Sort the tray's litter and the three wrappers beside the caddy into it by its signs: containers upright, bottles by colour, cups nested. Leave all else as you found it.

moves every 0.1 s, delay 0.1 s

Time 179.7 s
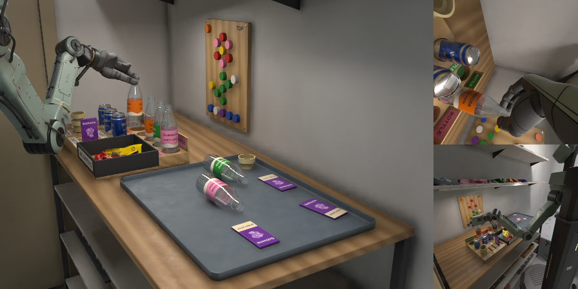C518 R425577674587548510488501599020t519536648i530575649m508575649r487551568e377598571

hold
R501500500
hold
R501500500501500499500
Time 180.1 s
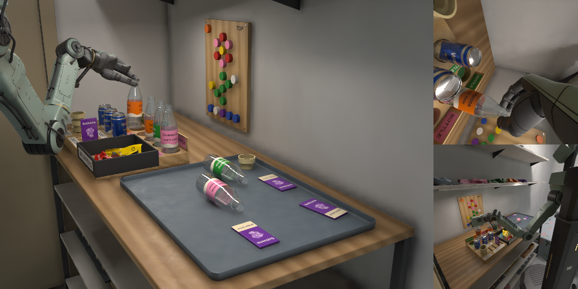C518 R425577674587548511488501599020t519536648i530575649m508575649r487551568e377598571

R500500500502500497500
R500501500502499497500
R500503500502500497500
R501505500
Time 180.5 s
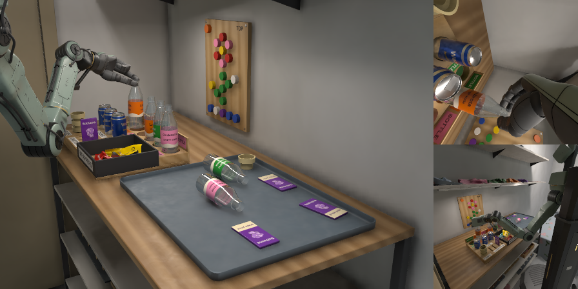C518 R425578674589544512487498599020t519536648i530575649m508575649r487551568e377600568

R500507500500500499500
R500509500
R500512500
R500514500
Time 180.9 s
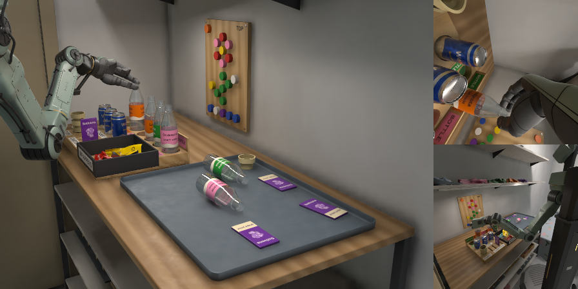C518 R426582674589544512487498599020t519536648i530575649m508575649r487551568e376601566

R500515500
R500511500
hold
hold
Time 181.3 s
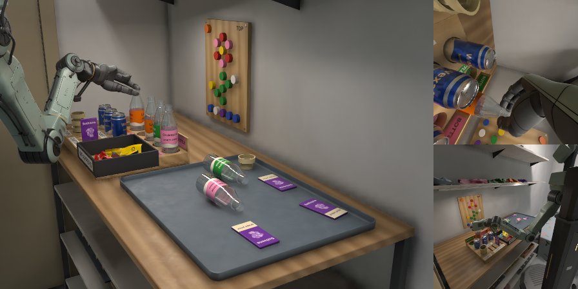C518 R426586674589543512487498599020t519536648i530574649m508575649r487551568e376602564

R500500500t501505499i500497499m500498499
Rt500501500i500499500m500499500
R500499500t500499500i500501500m500501500
hold
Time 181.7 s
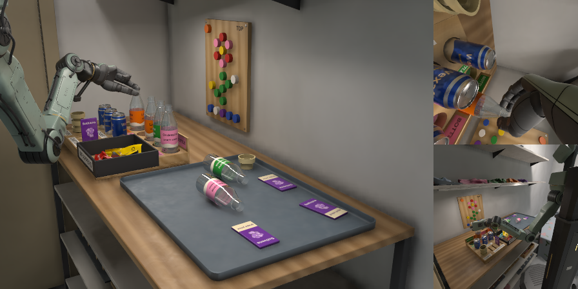C518 R425586674589544512487498599023t519534648i530575649m508576649r487551568e376602565

R500499500t500499500i500502500m500502500
hold
Rt500496500i500505500m500504500
Rt500492500i500509500m500509500r500498505
Rr500497508
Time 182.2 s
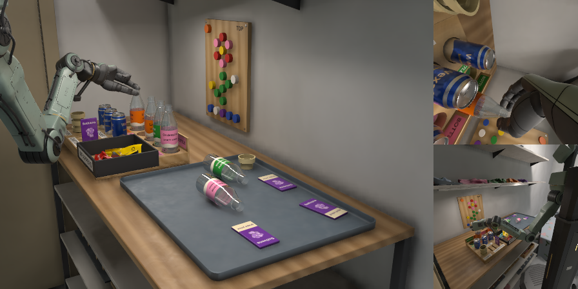C518 R425585674589544512487498599031t519530649i530581649m508580649r487551568e376602565

Rt501496500r500497508
R500494500i501502500m500502500r500499507
R500486499
R505476494501501503500t500498500i501503500m500503500r500500503
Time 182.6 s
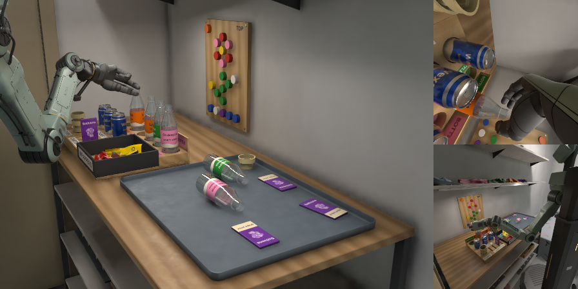C518 R425584674589544512487498599041t519526648i530586649m508586649r487548577e376602566

R512469487501503506500
R520472478501505511500t500498500r500500501
R528480471501507515500
R532488466501508516500
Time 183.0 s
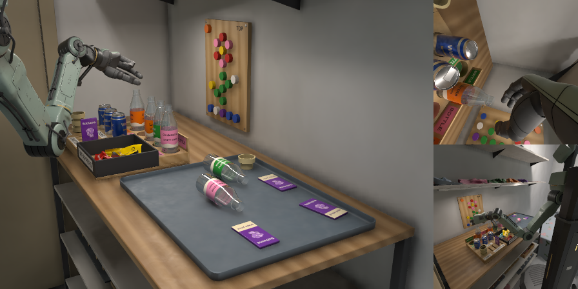C518 R432572667584554509493495600045t519524648i531588649m508589649r487548579e382598570

R532493465501509517500
R532496464501509517500
R532497463502508517500
R533498462502508517500
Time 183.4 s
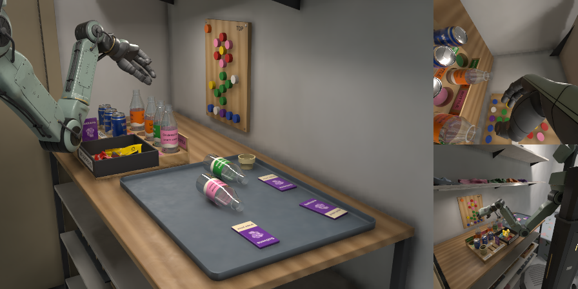C518 R445570651568574501507493600046t519524648i531588649m508589649r487548580e395595570

R533499461502509517500
R533501460503509516500
R533503458504508516500
R531505456505508515500
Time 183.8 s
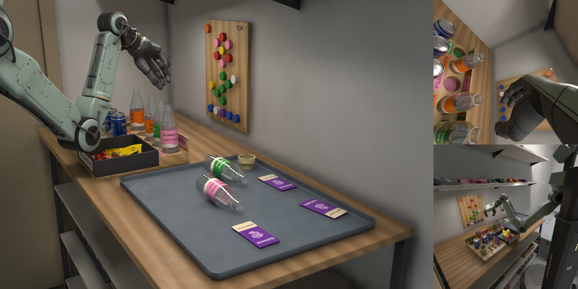C518 R459571633547588498521491597046t519524648i531588649m508589649r487548580e410594564

R530508454506508514500
R528511454507508513500
R526513454507508512500
R524513453507508512500
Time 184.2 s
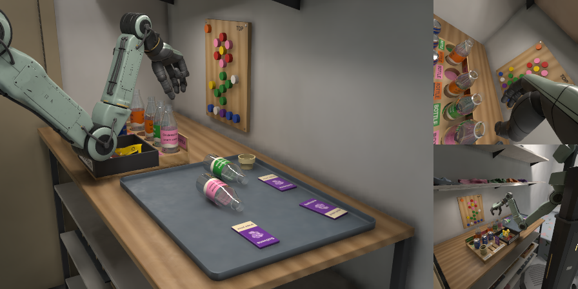C518 R472576610525597504536487592046t519524648i531588649m508589649r487548580e420598549

R524514452507508512500
R523514451507508512500
R522513451506508512500
R521513451506508512500
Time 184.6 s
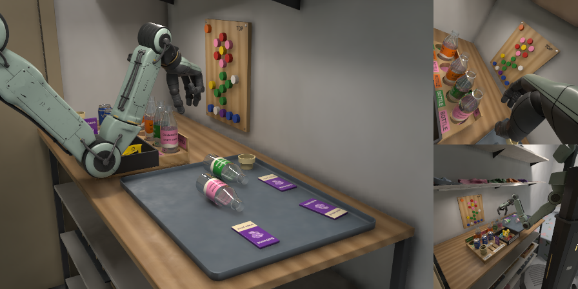C518 R482582589508599513550485586046t519524648i531588649m508589649r487548580e425602532

R521514451506508513500
R521514451506508513500
R521514451506508512500
R521515451507508512500
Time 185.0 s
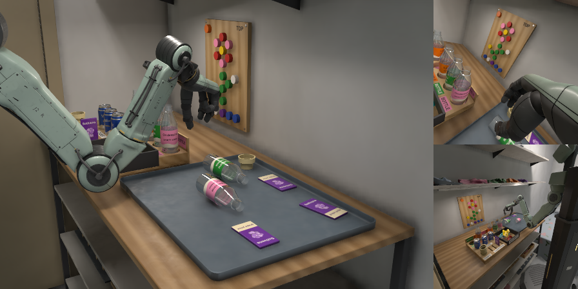C518 R489588570492597522561487578046t519524648i531588649m508589649r487548580e427604517

R520515451508507512500
R520515450508507512500
R521516450507508511500
R521516451507508511500
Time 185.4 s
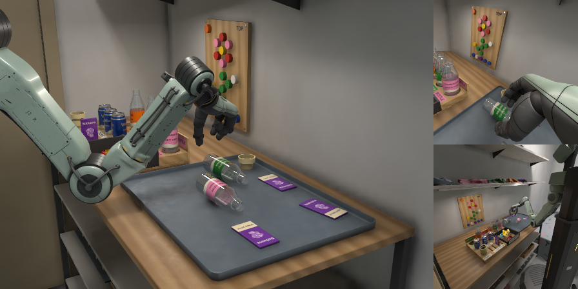C518 R498594548478591536571490569046t519524648i531588649m508589649r487548580e428604504

R520516452508508511500
R520518452508508510500
R519520452507507510500
R519521453506507509500
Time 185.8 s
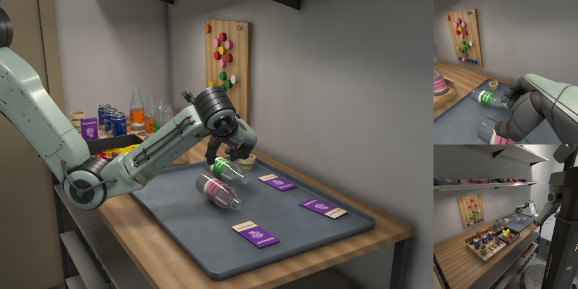C518 R508603525467579551581496559046t519524648i531588649m508589649r487548580e431601492

R518522455506507507500
R515522463505505506500
R511519474502503504500
R506512486500502501500
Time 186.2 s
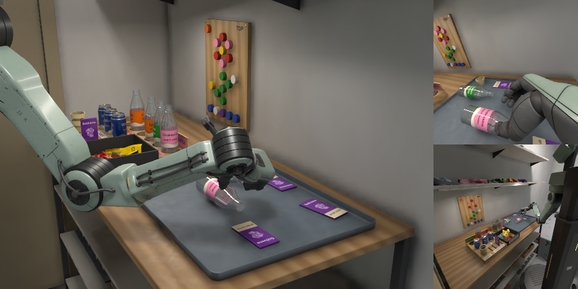C518 R514611510463571560585500552046t519524648i531588649m508589649r487548580e434597484

hold
hold
hold
R500505501500501500500
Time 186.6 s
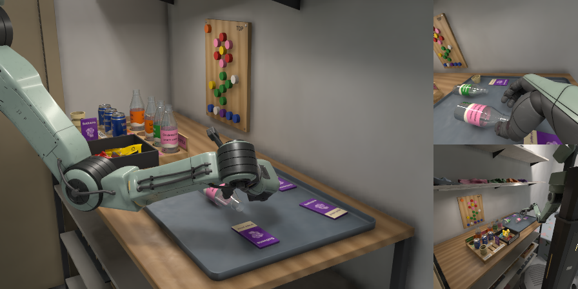C518 R515613508464571560586500551046t519524648i531588649m508589649r487548580e433597484

R501511501500501501500t500502500m500499500
R501514501t500505500i500496500m500496500
R501513500
R500513500t500504500m500496500
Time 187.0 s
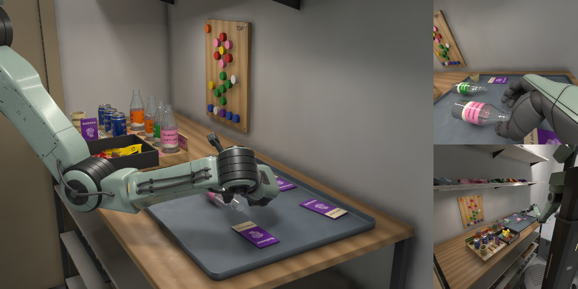C518 R515618508464571561586501551039t520528648i531586649m508586649r487548580e432598484

R499512500t500504500i500497500m500496500
R500507500i500497500m500496500
Rt500503500m500496500
R500500500t500503500i500497500m500496500
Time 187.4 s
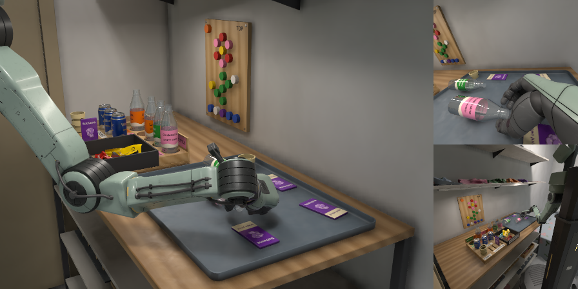C518 R515621508464571561586500551031t520531649i531582649m508581649r487548580e432599484

Rt500504500i500497500m500496500
Rm500496500
Rt500504500i500497500m500496500
Rt500504500i500497500m500496500
